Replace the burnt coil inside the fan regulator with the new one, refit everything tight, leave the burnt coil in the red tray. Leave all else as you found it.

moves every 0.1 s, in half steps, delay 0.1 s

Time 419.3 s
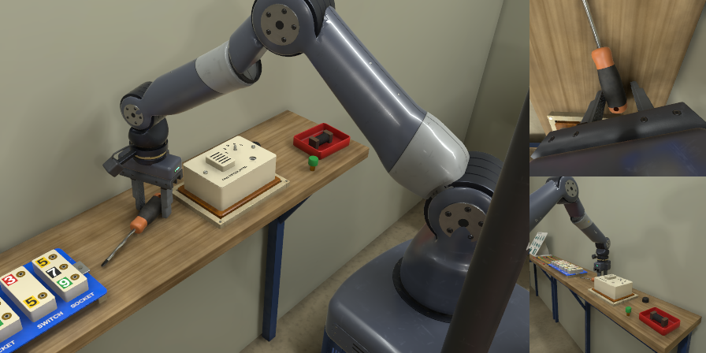C535 R453683474500600501407500536048e513570447

R506454501500500500496
R507438502500498500500
R512436509500494500500
R525432529500484500500
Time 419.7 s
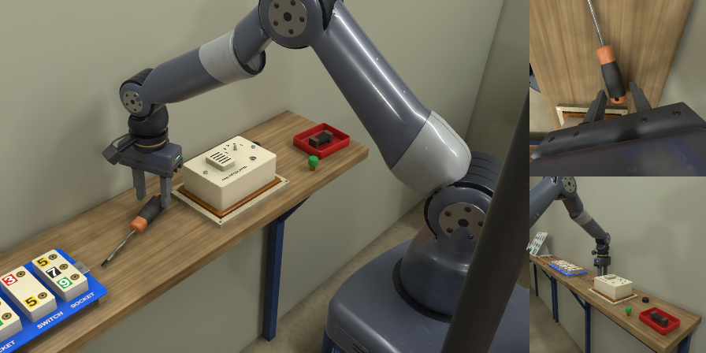C535 R454677474500600501407500536044e516566446

R540434548500474500500
R551440562500466500500
R553454565500462500500
R557468570500460500500
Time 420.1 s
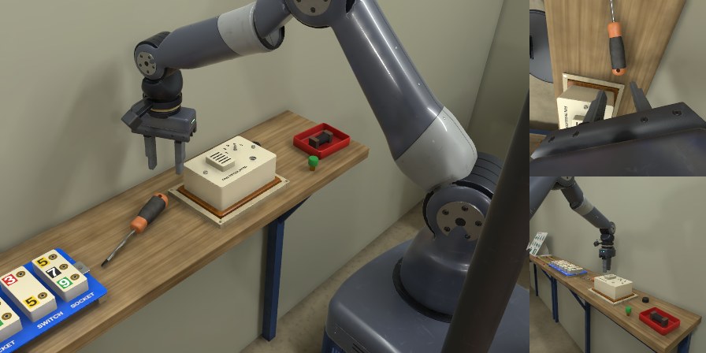C535 R461662483500600501402500519044e525559447

R556482568502462499500
R556492568502462499500
R557498570500460500500
R554504569500460500500
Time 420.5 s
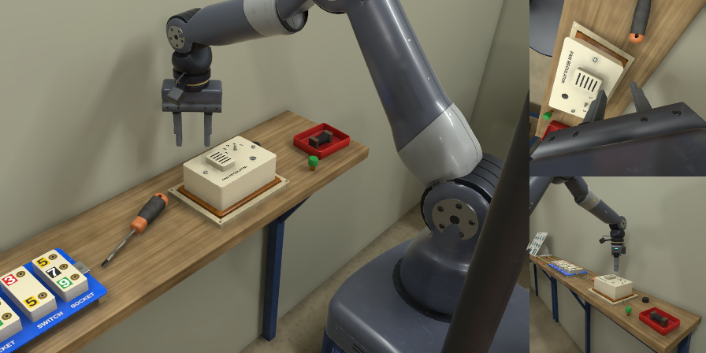C535 R473657498500600500401500489044e532557453

R556506571502460499500
R556508568502460499500
R555506566503462500500
R556506568503462500500
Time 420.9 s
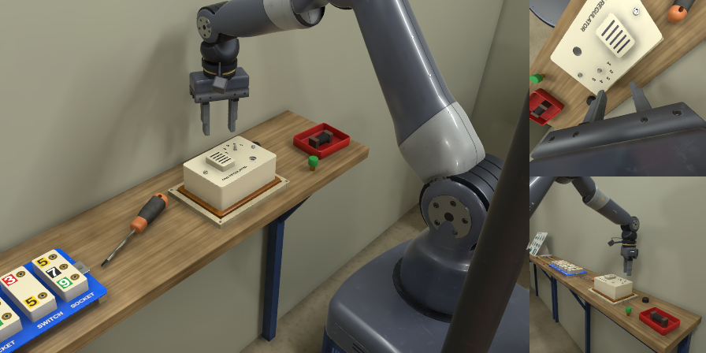C535 R483658511500600500407500464044e536558460

R555508566500462500500
R546508555500468500500
R537512544502474499500
R529530533502480499500
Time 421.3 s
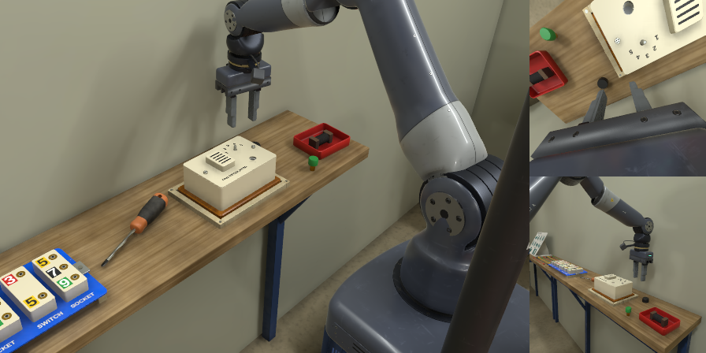C535 R495660527499600500422499437044e541560468

R521550527500484500500
R517552522500488500500
R515544516503490500500
R510528510503494500500
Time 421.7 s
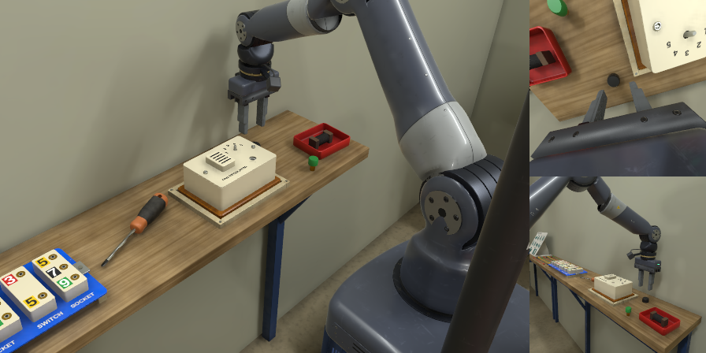C535 R500670533500600500431500428044e541566474

R505514503500498500500
R501504502
R503500500
hold
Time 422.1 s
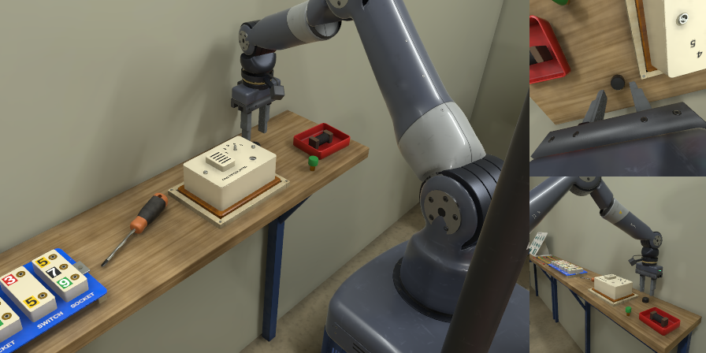C535 R501674535500600500433500426044e540568476

hold
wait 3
R500498497
hold
R500498497
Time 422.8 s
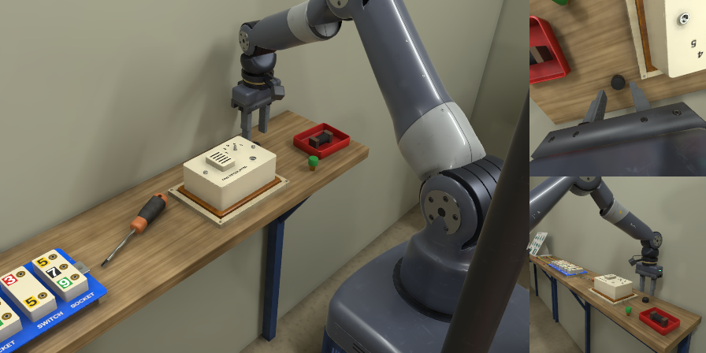C535 R501674535500600500433500426044e540568476

hold
hold
R502512499
R503526498
R502534496
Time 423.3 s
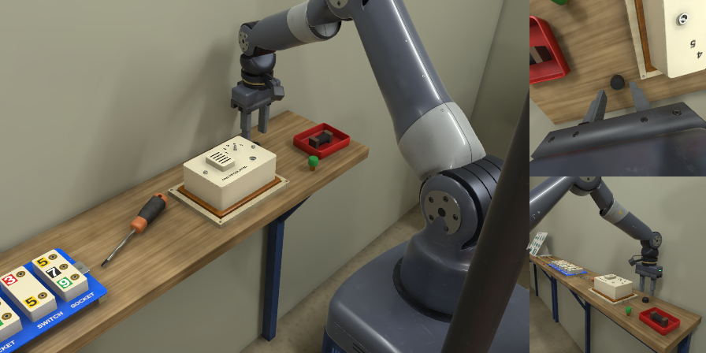C535 R501674534500600500433500426044e540568476

R500532497
R502524499
R502514499
hold
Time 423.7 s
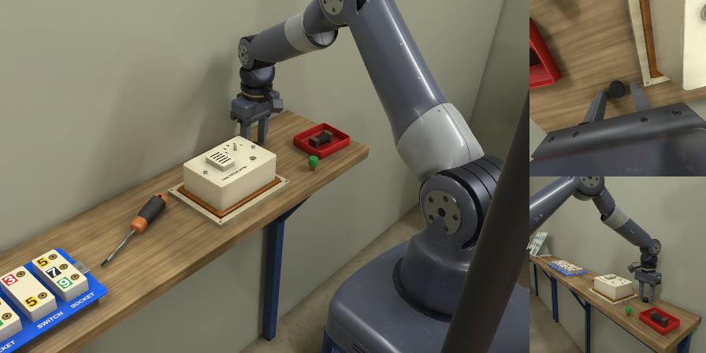C535 R501682534500600500433500426044e539571478

hold
R502498499500500500460
R503500500500500500460
R503500500500500500460
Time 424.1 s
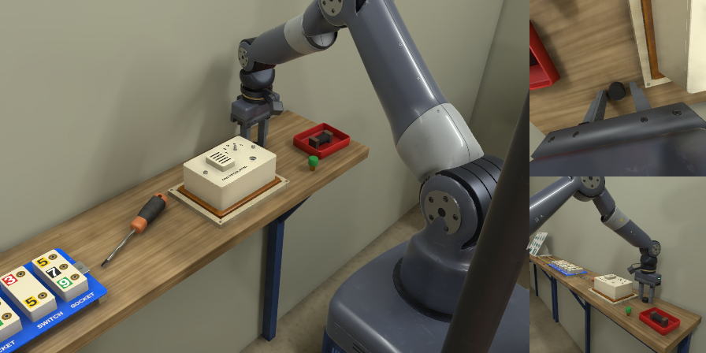C535 R501682534500600500433500426042e539572478

R502498499500500500467
hold
hold
hold
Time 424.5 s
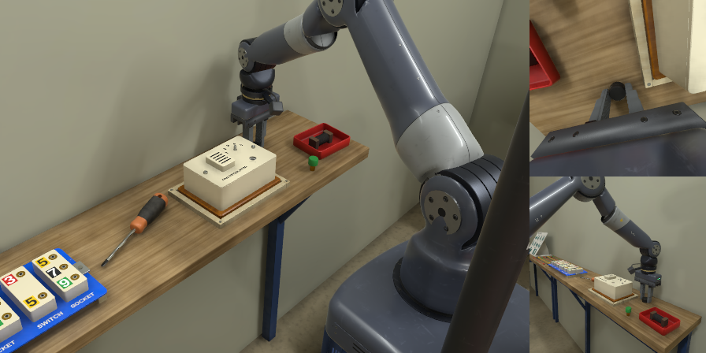C535 R501683534500600500433500426029e539572478

hold
R502478496
R501454492
R496428478
R490416462
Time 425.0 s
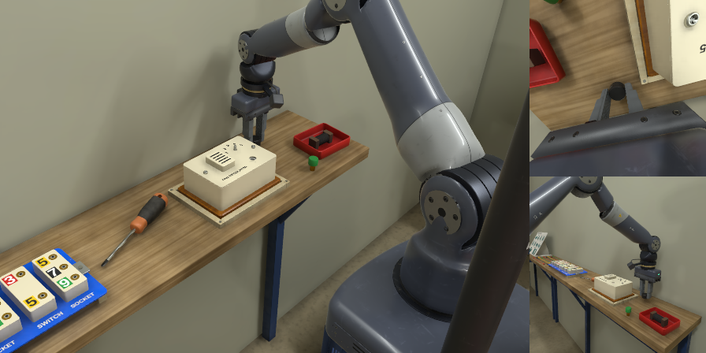C535 R501676533500600500433500426029e540569476

R485418446
R480430432
R476452417
R474474411
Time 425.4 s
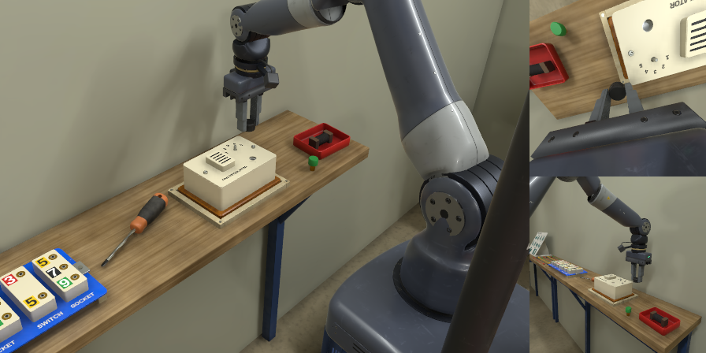C535 R498661523500600501433501426029e542558465

R478492423
R486504447
R493508468
R496504482
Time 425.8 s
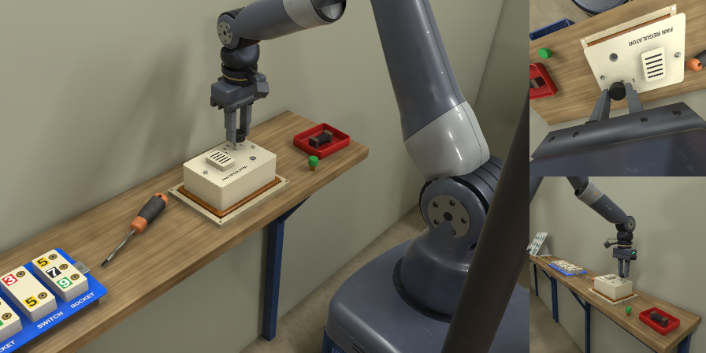C535 R492659506500600501433501426029e541552456

R499502493
R500500497
hold
hold
hold
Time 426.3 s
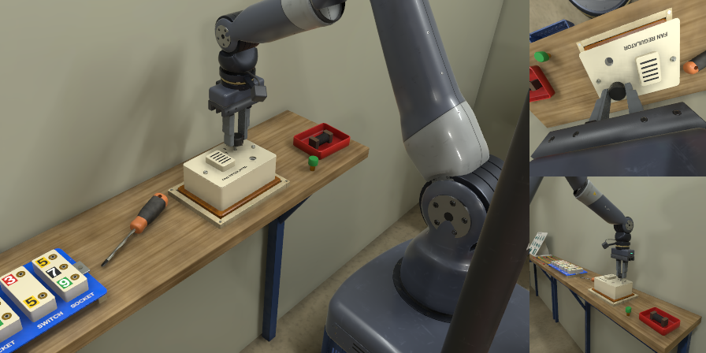C535 R492660505500600500433500426029e541552455

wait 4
R503500500
hold
hold
hold
R502500499
R500502497
R499504496
R500506497
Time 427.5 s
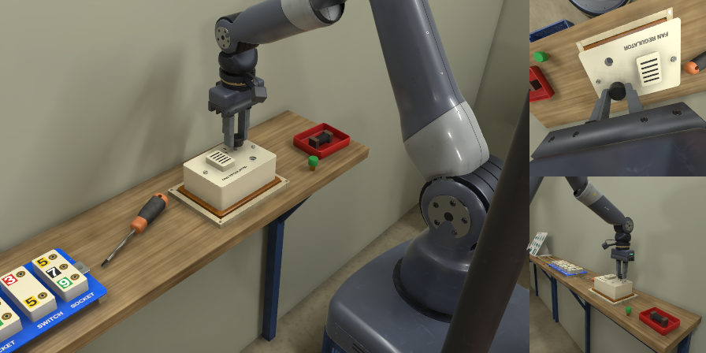C535 R492660505500600500433500426029e541552455

R502508499
R503508500
R503510500
R503510500
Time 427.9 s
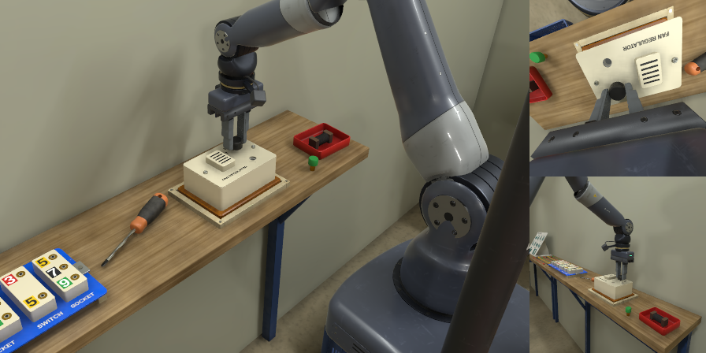C535 R491662505500600500433500426029e540553456

R503508500
R503508500
R503498500
hold
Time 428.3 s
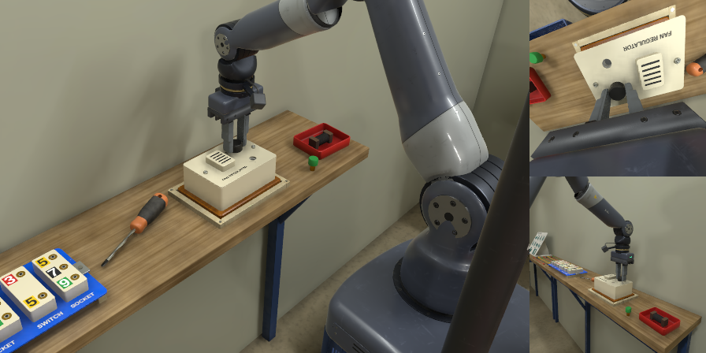C535 R491663504500600500433500426029e540553457

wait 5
R503502500
R503508500
R503512500
R503516500
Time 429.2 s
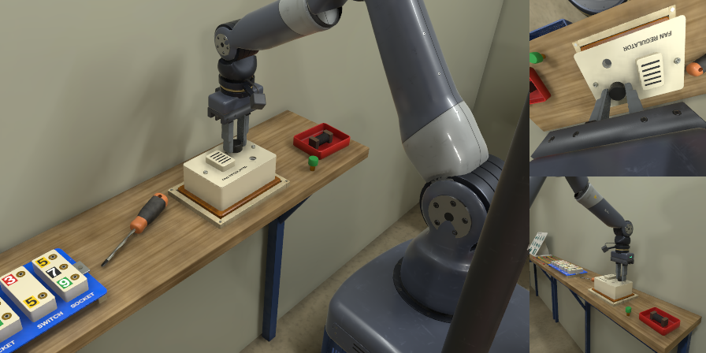C535 R491663504500600500433500426029e540553457

R503522500
R503524500
R503530500
R503534500
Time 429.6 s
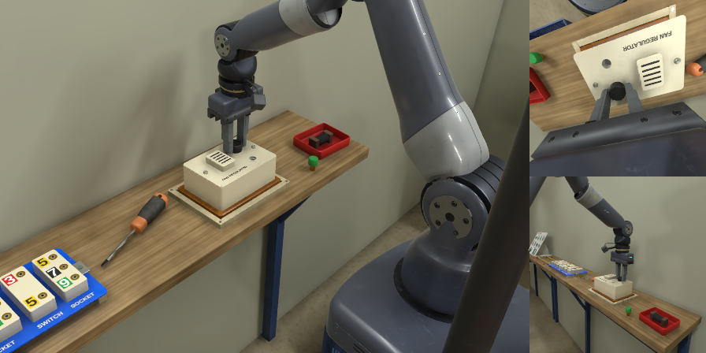C535 R491664504500600501433500426029e539554457

R503540500
R503542500
R503544500
R501502502
